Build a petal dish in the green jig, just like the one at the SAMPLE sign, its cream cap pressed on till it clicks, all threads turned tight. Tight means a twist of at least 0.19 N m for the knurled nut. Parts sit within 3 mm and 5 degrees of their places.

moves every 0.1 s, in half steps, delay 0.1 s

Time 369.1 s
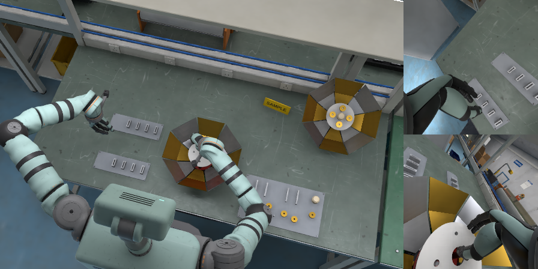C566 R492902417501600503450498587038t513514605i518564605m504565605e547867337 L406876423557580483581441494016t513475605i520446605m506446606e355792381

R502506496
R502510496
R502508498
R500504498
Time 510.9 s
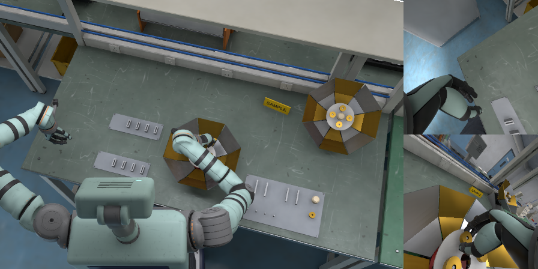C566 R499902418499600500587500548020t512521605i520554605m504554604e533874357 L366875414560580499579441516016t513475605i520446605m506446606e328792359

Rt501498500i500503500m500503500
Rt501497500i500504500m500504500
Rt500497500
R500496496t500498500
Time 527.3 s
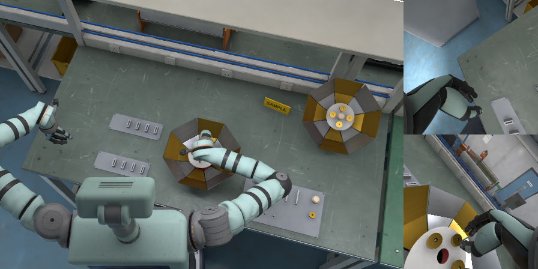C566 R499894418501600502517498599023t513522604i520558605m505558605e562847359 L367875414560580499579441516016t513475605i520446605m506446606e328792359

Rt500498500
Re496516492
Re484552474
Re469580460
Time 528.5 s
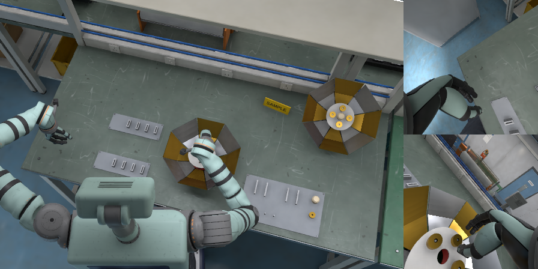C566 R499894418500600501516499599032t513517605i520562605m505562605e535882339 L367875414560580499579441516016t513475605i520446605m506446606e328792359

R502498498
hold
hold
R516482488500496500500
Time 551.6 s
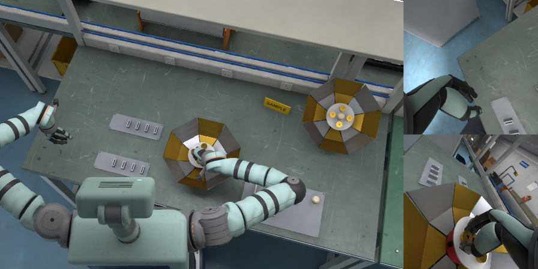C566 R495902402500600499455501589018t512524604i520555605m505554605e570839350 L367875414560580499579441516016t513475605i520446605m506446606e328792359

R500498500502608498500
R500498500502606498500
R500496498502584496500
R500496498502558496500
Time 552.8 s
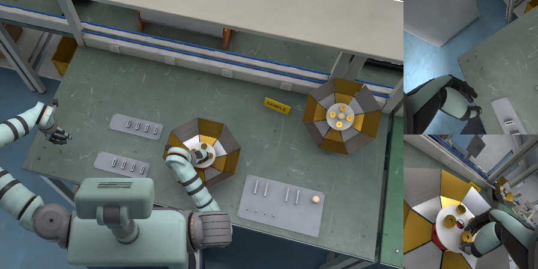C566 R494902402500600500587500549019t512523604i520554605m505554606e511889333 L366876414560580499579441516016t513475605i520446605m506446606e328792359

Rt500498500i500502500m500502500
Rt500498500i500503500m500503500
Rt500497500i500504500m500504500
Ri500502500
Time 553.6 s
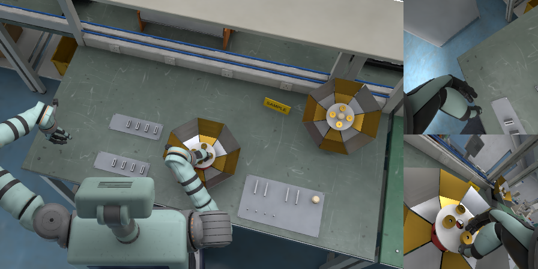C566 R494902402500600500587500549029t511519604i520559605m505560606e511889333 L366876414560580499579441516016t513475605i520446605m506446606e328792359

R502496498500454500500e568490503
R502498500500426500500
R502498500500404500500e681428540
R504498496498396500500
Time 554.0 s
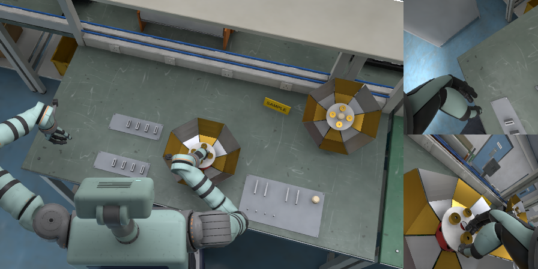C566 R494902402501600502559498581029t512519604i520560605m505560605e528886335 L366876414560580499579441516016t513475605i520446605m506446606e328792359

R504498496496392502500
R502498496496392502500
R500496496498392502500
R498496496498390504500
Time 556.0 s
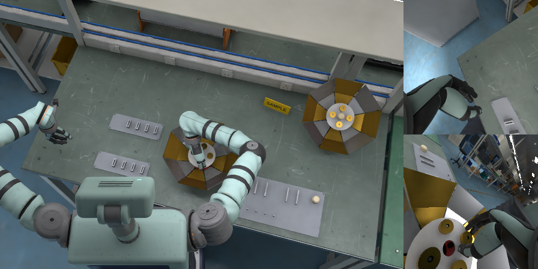C566 R495902402500600500536501407029t512519604i520560605m505560605e541836382 L366876414560580499579441516016t513475605i520446605m506446606e328792359

R500496498500392498500t500502500i500498500m500499500e474492514
R500496498502392498500t500505500i500496500m500496500e484482512
R502498500500396498500i500496500e496486506
R502498498500418498500t500504500i500496500m500496500e506494500
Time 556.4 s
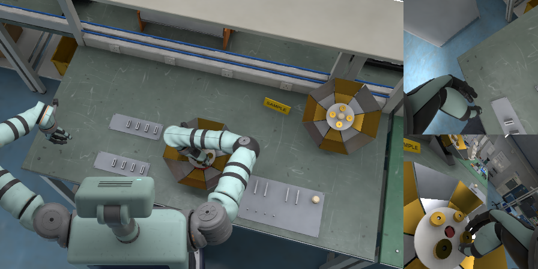C566 R495902402500600501594500465024t512521604i520558605m505558605e535834385 L366876414560580499579441516016t513475605i520446605m506446606e328792359

R502496498500444500500t500499500i500496500m500496500
R502496498500470500500i500496500m500496500
Ri500495500m500496500
Rt500504499i500499500m501500500
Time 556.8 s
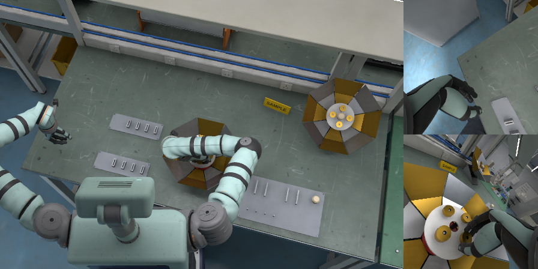C566 R495902402501600500600499501021t513520605i520554605m505554605e537833385 L366876414560580499579441516016t513475605i520446605m506446606e328792359

Rt501509498i499498499m500499499
Rt501513497i499497498m500497498
R500498498i499496498
R502498498500502500500i499495499m500495499
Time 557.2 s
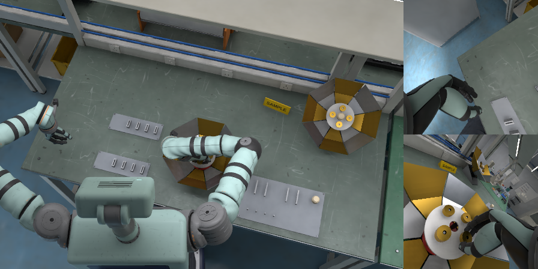C566 R494902402501600500600499500019t513523604i520554605m505554605e537834385 L366876414560580499579441516016t513475605i520446605m506446606e328792359

R502498498500522500500
R502498498500546500500m500495498
R502498498500572502500
R502498498500594502500
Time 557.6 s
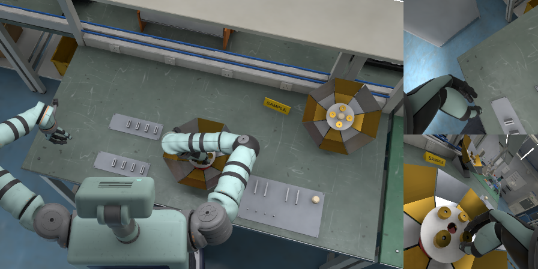C566 R495902402501600500597499476018t512523604i520554605m506554605e535832386 L366876414560580499579441516016t513475605i520446605m506446606e328792359

R502498498500606500500
R502498498500608500500
R502498498502606502500
R502498498502606502500
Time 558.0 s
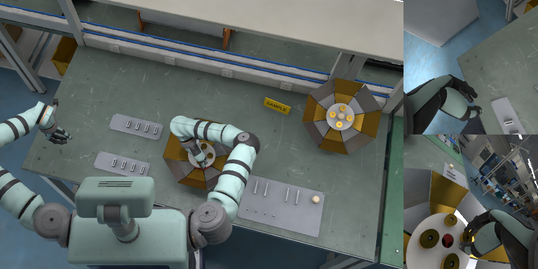C566 R494902402501600500549500413018t512523604i520554605m506554605e535828387 L366876414560580499579441516016t513475605i520446605m506446606e328792359

R502498498500606502500
R502498498500606502500
R502498498500606502500
R502498498500606502500
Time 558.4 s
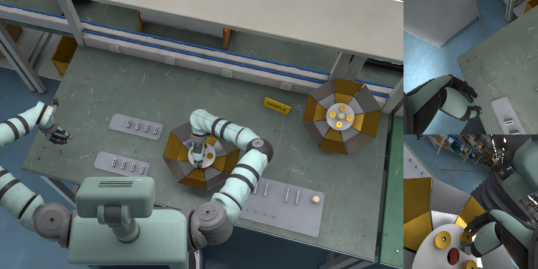C566 R494902402501600500469500405018t512523604i520554605m506554605e546829381 L367876414560580499579441516016t513475605i520446605m506446606e328792359

R502498498502606502500
R502498498502606502500
R502498498502606502500
R502498498502604502500e549474449
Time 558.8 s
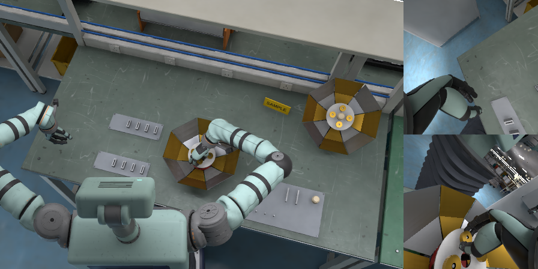C566 R494902402501600500409501459018t512523604i520554606m506554605e560829369 L367875414560580499579441516016t513475605i520446605m506446606e328792359

R502498498502594500500
R502500498502582500500
R502500498502576502500e518486478
R500498494502574502500e521526462
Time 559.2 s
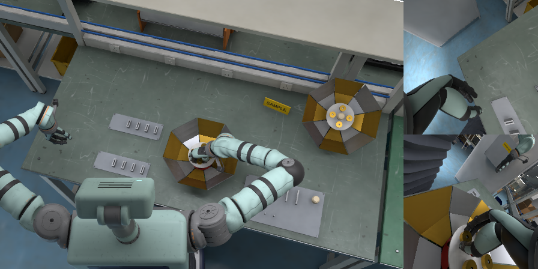C566 R495902402501600500404501528018t513523604i520554606m506554605e568822361 L366875414560580499579441516016t513475605i520446605m506446606e328792359

R500498494502574502500e517566450
R500500496502580500500
R500500498502594498500
R500498498504606498500t503509498i499494498
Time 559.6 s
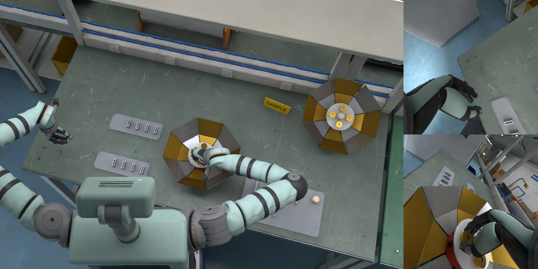C566 R494902402500600499437501578018t512523604i520554605m506554605e572833352 L367875414560580499579441516016t513475605i520446605m506446606e328792359

R502498498504608500500
R502498498504608500500
R500498498502608498500
R500498498502598496500
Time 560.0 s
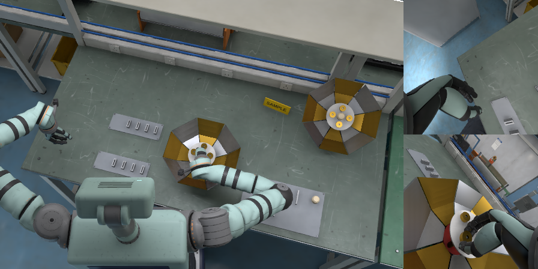C566 R495902402499600500516501599018t513523604i520554605m506554604e563853350 L367876414560580499579441516016t513475605i520446605m506446606e328792359

R500496498502572496500
R500496498502550496500e430564485
R500498498502544496500
R496496502502542498500e389582450
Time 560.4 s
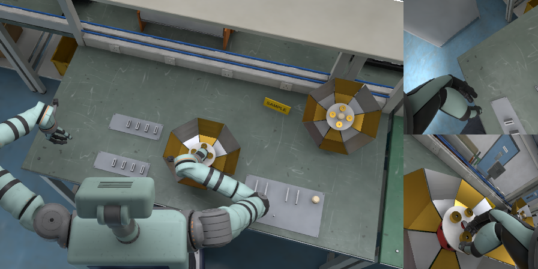C566 R495902402499600500563500577018t513522604i520553605m506553604e546872348 L367875414560580499579441516016t513475605i520446605m506446606e328792359

R498496500502542498500e347590420
R502498496500544498500e345562430
R502498494500536496500t502506499i500498500m500498500
R500498496500518496500t500501500i500499500m500499500
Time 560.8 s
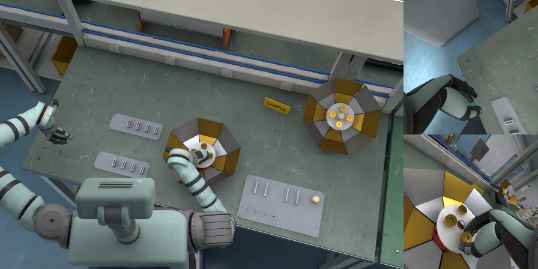C566 R494902402499600500585501553018t512522604i520553605m506554605e517888334 L366875414560580499579441516016t513475605i520446605m506446606e328792359

Rt499498500i499500500m500501500
Rt500497500i499501499m500501499
Rt500497500i500502500m500502500
Rt500497500i500502500m500502500
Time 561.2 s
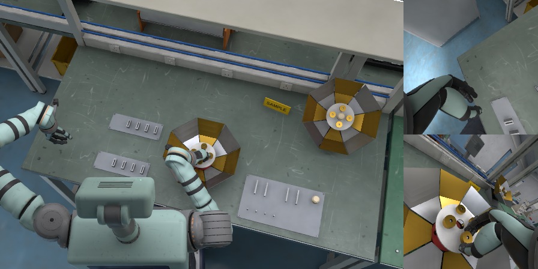C566 R494902402500600500587500549022t512520604i520555605m506555605e511889333 L367876414560580499579441516016t513475605i520446605m506446606e328792359

R502496498i500503500m500503500
hold
Ri500502500
Rt501500500i500502500m500501500
R502498498500490500500m500501500
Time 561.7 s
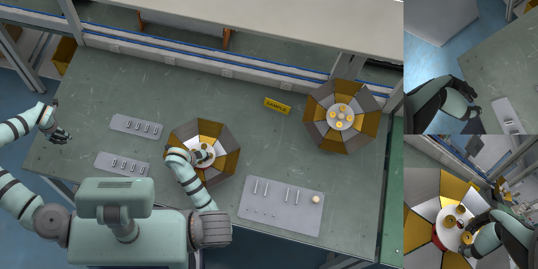C566 R494902402500600500587500549028t511518604i520558605m506559605e511889333 L366876414560580499579441516016t513475605i520446605m506446606e328792359

R502498498500468500500e552494503
R502496500500442500500i500501500e598482509
R502496500500414500500m500502501
R502498498500398500500
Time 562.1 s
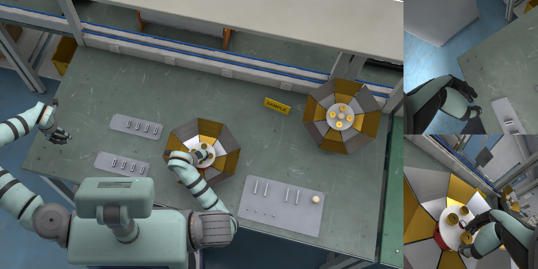C566 R494902402501600501573499569028t512518604i520559605m506559604e523887334 L366876414560580499579441516016t513475605i520446605m506446606e328792359

R504500496498392502500
R504498496496392502500
R502496496498392502500
R498494496498390504500
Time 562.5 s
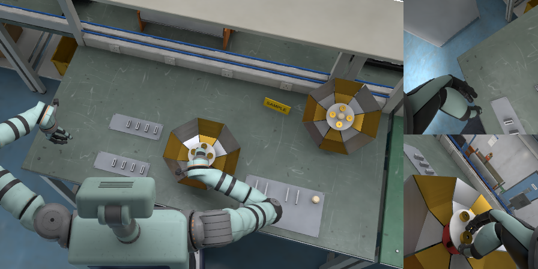C566 R495903402502600501501499600030t512518604i520560605m506561605e559864342 L367875414560580499579441516016t513475605i520446605m506446606e328792359

R498494496496390502500
R502496498498392502500
R502496500498392504500m500501500
R502496504498394502500e493450550
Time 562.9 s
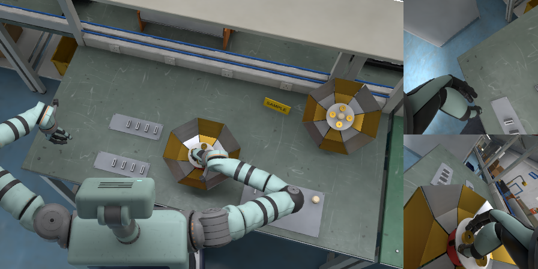C566 R494903401502600500426502568029t512518604i520560605m505560605e571842347 L367875414560580499579441516016t513475605i520446605m506446606e328792359

R500494504498394502500
R498494500498392504500
R498494498498392504500
R498494496498392502500
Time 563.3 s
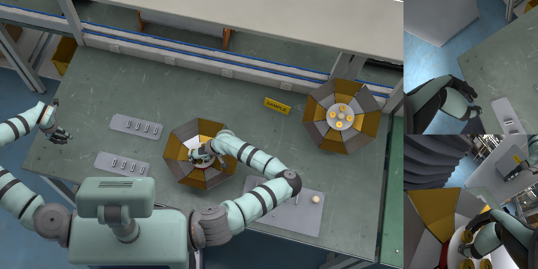C566 R495903402501600501400501492029t512518604i520560605m505560605e567836357 L367876414560580499579441516016t513475605i520446605m506446606e328792359

R498496498498392500500
R498496498500390498500
R498496498500390498500
R498496498500392498500
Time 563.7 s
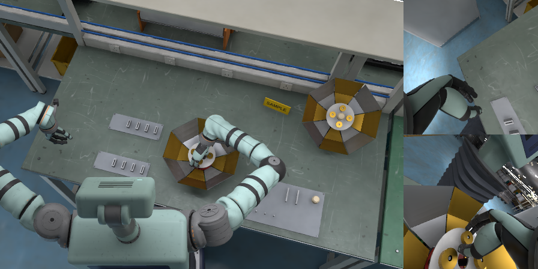C566 R495902401499600501438500421029t512518604i520560605m505560605e555839371 L367876414559580499579441516016t513475605i520446605m506446606e328792359

R498496498500392498500
R500496498500392498500e439484545
R500498498500392496500
R500498498500392498500
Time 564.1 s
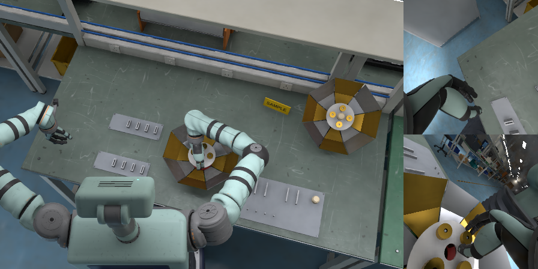C566 R495902402499600501516501401029t512518604i520560605m505560605e542836381 L366876414560580499579441516016t513475605i520446605m506446606e328792359

R500496498500390498500
R500496498500390498500t500505500i500496500m500495500e478490512
R500498498500392498500e492486508
R500498498500406498500t500505500i500496500m500495500e502492502
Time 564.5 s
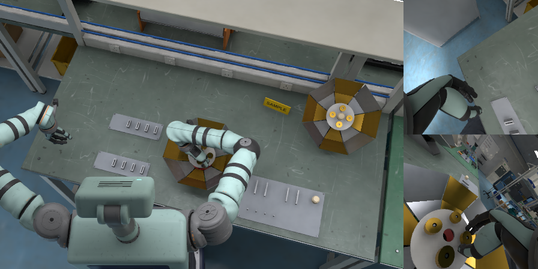C566 R495902402500600500584500446028t512519604i520559605m505559605e536835385 L366876414560580499579441516016t513475605i520446605m506446606e328792359

R502498498500430500500t500502500i500496500m500495500e506494500
R502498498500458500500t500499500i500496500m500497500
R502496498502482500500i500495500m500501500
Rt500504499i500499500m500499499
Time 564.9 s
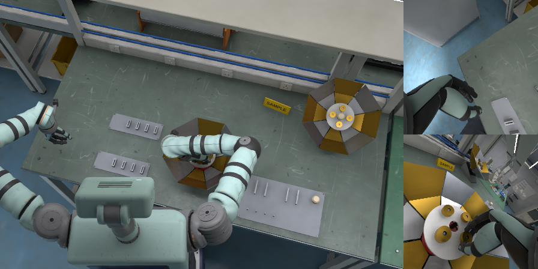C566 R495902402500600500600500499021t513521605i520555605m505554606e536833385 L366876414560580499579441516016t513475605i520446605m506446606e328792359

R500498498t501510498i500498499m500497498
Rt501509498i500499499
Rt501506499m500497499
Rt501506498i499498499
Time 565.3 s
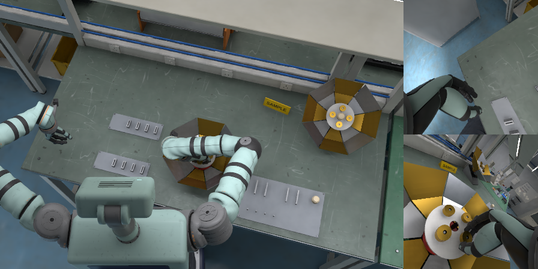C566 R494902402500600501600500501019t513523604i520554605m505554605e537833385 L366876414560580499579441516016t513475605i520446605m506446606e328792359

R502498498500512500500t501506499i499497499
R502498498500534500500
R502498498500558500500t501506499i500498499
R502498498500584500500i500498500
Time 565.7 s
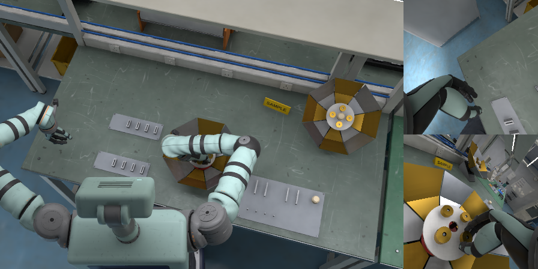C566 R495902402501600501599500488019t513522604i520554605m505554605e535832386 L366876414560580499579441516016t513475605i520446605m506446606e328792359

R502496498500602502500
R502498498500606502500
R502498498500606502500t501507498i499497499
R502496498500608502500
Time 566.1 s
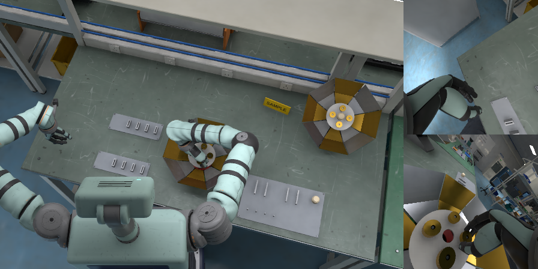C566 R494902402500600500566500425019t513523604i520555605m505554605e535828387 L366876414560580499579441516016t513475605i520446605m506446606e328792359

R502498498500606502500
R502498498500606502500
R502498498500606500500
R502498496500606500500
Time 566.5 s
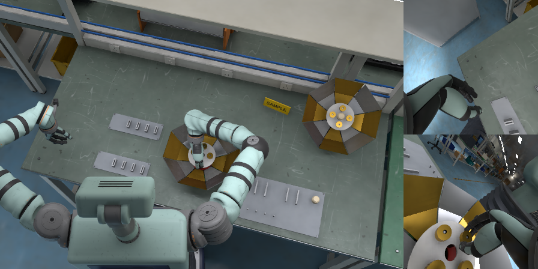C566 R494902402500600500489500401019t513523604i520555605m505554605e544829383 L367876414560580499579441516016t513475605i520446605m506446606e328792359

R502498496502606502500
R502498498502608502500
R502498498502608502500
R502498498502606502500
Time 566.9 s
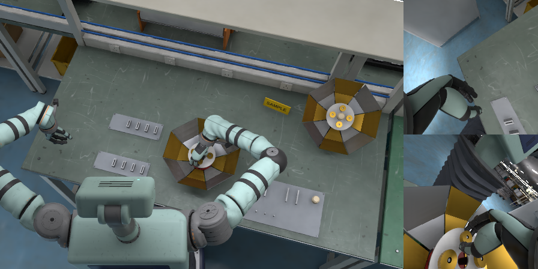C566 R494902402501600500419501441019t512523604i520555605m505554605e558829372 L367876414560580499579441516016t513475605i520446605m506446606e328792359

R502498498502600502500e543472455
R502498498502588502500
R502498498502580502500t503505499m500496498
R500498496502576502500e518502472
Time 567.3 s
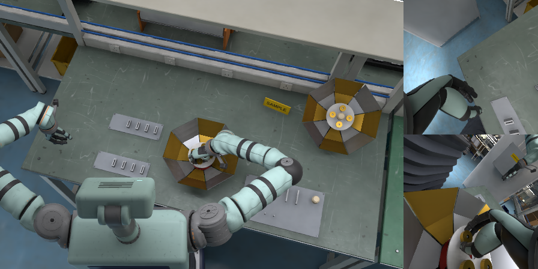C566 R495902402501600500401501513019t511524604i520555605m505555605e568823362 L367875414560580499579441516016t513475605i520446605m506446606e328792359

R496496492502574502500e521548454
R500496494502576500500e515576448
R500498494502586500500t506507499m500498500
R500496498504600500500
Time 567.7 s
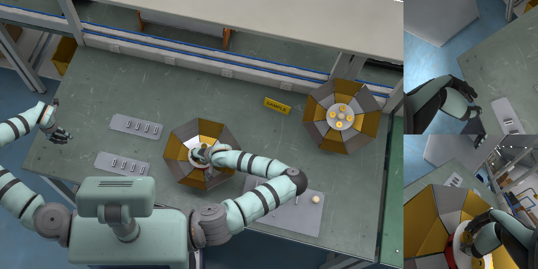C566 R494903402500600499425501566019t511523604i520555605m506554604e571831354 L367876414560580499579441516016t513475605i520446605m506446606e328792359

R500496500504608498500
R500496500504610498500t503505499m499495498
R500496500504608498500
R498496500504606498500e410608507
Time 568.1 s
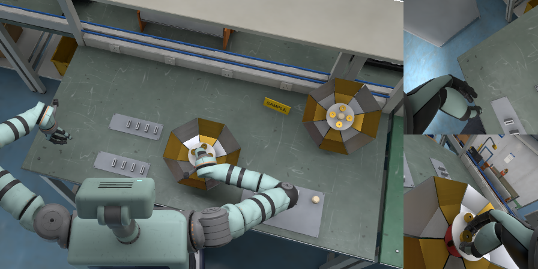C566 R495903402499600499495501600019t512523604i520555605m506554605e565850350 L367875414560580499579441516016t513475605i520446605m506446606e328792359

R498494498504586496500t503507499m500498500
R498494498502560496500
R500496500502546496500
R500496500502544498500
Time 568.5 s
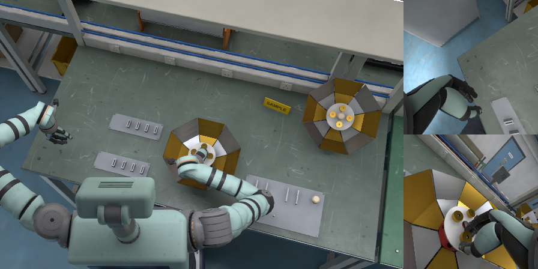C566 R495902402499600500556501583019t513522604i520554605m505554605e548870349 L367876414560580499579441516016t513475605i520446605m506446606e328792359

R496494502504542498500e365590430
R500496500502544498500e339582418
R506500494500546496500t501505499
R504500494500528496500t500502499i500501500m500498499
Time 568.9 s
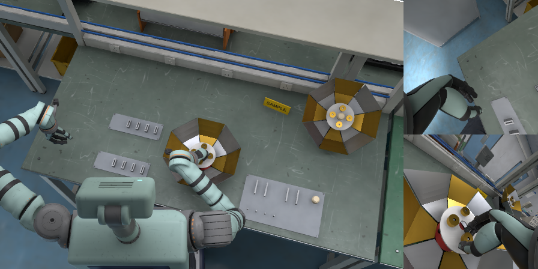C566 R494902402498600501580501560018t514523605i520553605m505555606e521887336 L367875414560580499579441516016t513475605i520446605m506446606e328792359

R504498494500510496500t500499500m500499500
Rt500498500i500501500m500500499
Rt500497500i500502500m500501500
Rt500497500i500502500m500502500
